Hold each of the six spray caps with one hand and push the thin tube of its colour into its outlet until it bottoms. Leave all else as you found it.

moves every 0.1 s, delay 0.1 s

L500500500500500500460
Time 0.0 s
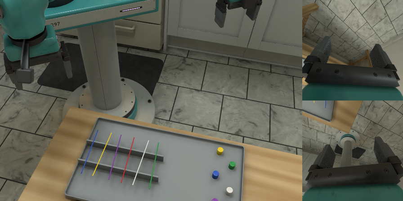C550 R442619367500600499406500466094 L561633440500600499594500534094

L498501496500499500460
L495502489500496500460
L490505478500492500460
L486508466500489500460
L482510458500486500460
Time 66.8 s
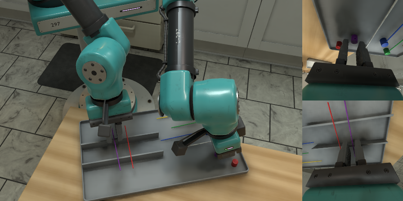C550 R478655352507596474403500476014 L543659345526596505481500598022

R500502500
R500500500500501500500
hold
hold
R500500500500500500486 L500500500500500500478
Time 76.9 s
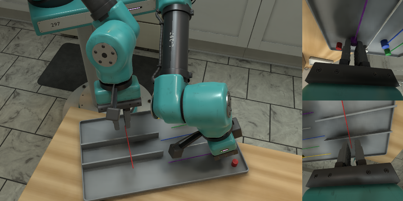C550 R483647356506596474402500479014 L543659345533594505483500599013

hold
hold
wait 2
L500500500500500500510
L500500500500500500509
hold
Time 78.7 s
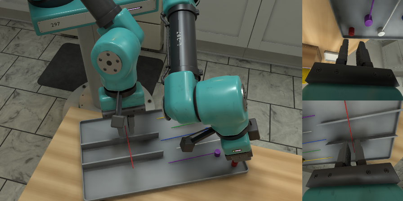C550 R485650354506596474402500479014 L552652338539592498506500600022

hold
L501500500499501500500
hold
L501500500500500500500
hold
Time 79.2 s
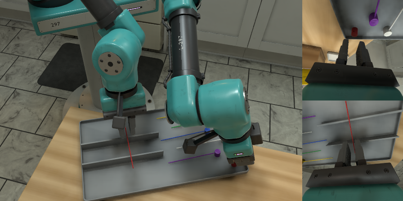C550 R485650354506596474402500479014 L553653338539592497507500600022

L500500500
hold
hold
R500507500 L500506499
R500513500 L500513499
R500514500 L500515500
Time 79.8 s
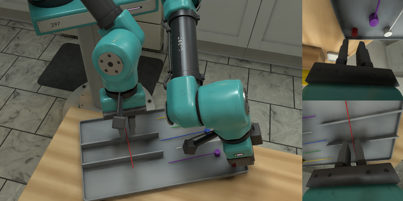C550 R485652354506596474402500479014 L553655337539592497507500600022

R500509500 L499510500
R500506500 L499506500
hold
hold
hold
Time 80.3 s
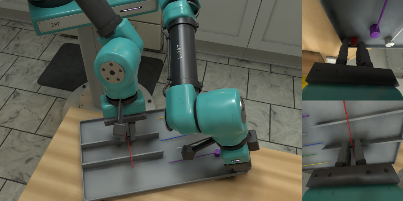C550 R485656354506596474402500479014 L553659337539592497507500600022

R500500500500500500486 L500499500500500500478
hold
hold
hold
R500499500
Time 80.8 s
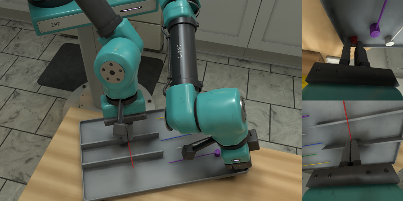C550 R485656354506596474402500479001 L553659337539592497507500600013

R500495500 L500496500
R501490500 L500490500
R504486500501499498500 L497486503500497503500
R507484500502498495500 L494485508501494506500
R511486500502497492500 L491488512502491510500
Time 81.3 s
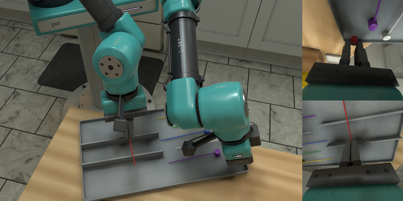C550 R488649354511596476403506477001 L551653340534594500501500600013

R514490501502496491500 L489491515502489513500
R517493501503496490500 L488494516503488515500
R516493501503496489500 L488493516503487515500
R516493500502495488500 L488496516503487515500
R515492501502495489500 L488494515502487514500
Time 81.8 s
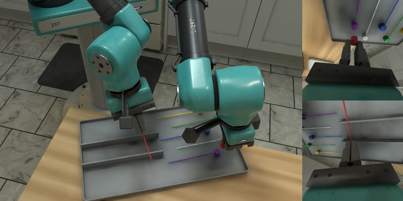C550 R495646354530593481407524470001 L545650347510599508482494598013

R516493501503495489500 L488495515503487514500
R516493501503496489500 L488494514503488515500
R515493502502496489500 L488495514502488515500
R515492502502495488500 L488495513502488514500
R514492501502495488500 L489494513502488514500
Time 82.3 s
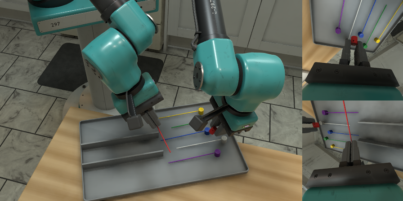C550 R504642355551585488418544464001 L539647355481598511463482591013

R514492501502496488500 L489495513503487515500
R515492502501496488500 L489494513503487515500
R515493502501496488500 L489495512502488514500
R514493502502495488500 L489495512502487514500
R514493502502495488500 L490495511502487515500
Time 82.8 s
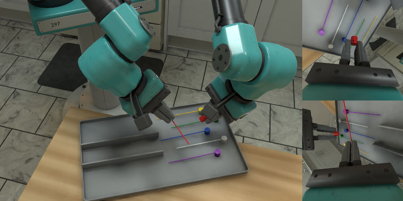C550 R513637356570571495434563459001 L532644362452587507448465578013

R514492502501496487500 L490494511502488515500
R514492502501496487500 L490494511502488514500
R513493501501496487500 L490494511502488514500
R514493502501496487500 L490494511503487515500
R513492502501496487500 L491494511503487514500
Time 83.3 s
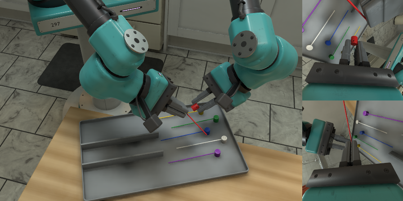C550 R520633357585552502454577456001 L526641368430571496443447563013

R513492502500496487500 L491494511502487514500
R512493502500496487500 L491493510502488514500
R513493503501496487500 L491494510502488515500
R511493503501496487500 L492494510502488514500
R508495504500497489500 L493495508502490511500
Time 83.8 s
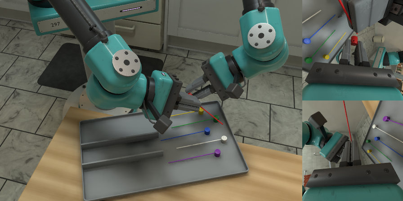C550 R527629359595531508476585453001 L521637374417552481446431548013

R504498505500498492500 L496496506501493508500
R501499505 L498498503
L499500501500499501500
R500500501
hold
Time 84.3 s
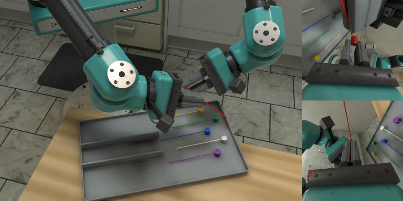C550 R527629360596526510481586453001 L520637375415547477448428545013

hold
R498501503499500499500
R497502506497500498500
R496502506497500498500
R496502505497500499500
R497501503
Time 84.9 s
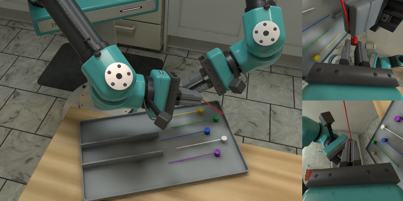C550 R526629362597525509483585450001 L520637375415547477448428545013

hold
hold
R500501501
R499501502
R499501502
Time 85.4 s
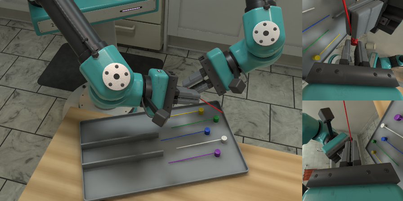C550 R526630363597525508483584449001 L520637375415547477448428545013

R498501502
R498502504
R497503505
R497503506
R497503506
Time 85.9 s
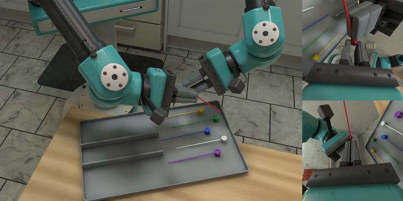C550 R525631365597524508483584449001 L520637375415547478448427545013

R498502505
hold
hold
R498502504
R498503505
R498503505501499500500
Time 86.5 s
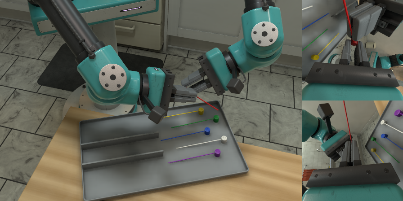C550 R524631366597524507483584449001 L520637375415548479448428545013

hold
hold
hold
R501500500
R502498497
R502499497
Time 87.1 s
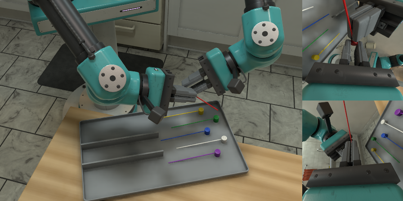C550 R524631365597524508483585449001 L520637375415547478448428545013

hold
hold
hold
R500500500500501500513
hold
